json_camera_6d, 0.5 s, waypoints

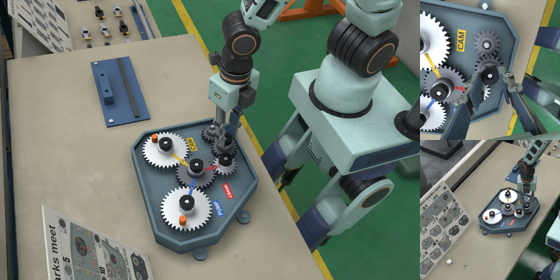R 39 -16 980, -7 65 76, 71 -50 49, 31. Base. Camera 828, 7 -65 -75
{"arm": {"position": [0.039, -0.016, 0.980], "rotation": [-0.699, -0.572, 0.429, 0.712, -0.501, 0.491], "gripper": 0.031}, "base": [0.000, 0.000, 0.000]}

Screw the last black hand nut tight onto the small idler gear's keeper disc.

{"arm": {"position": [0.039, -0.016, 0.980], "rotation": [-0.699, -0.572, 0.429, 0.712, -0.500, 0.493], "gripper": 0.018}, "base": [0.000, 0.000, 0.000]}
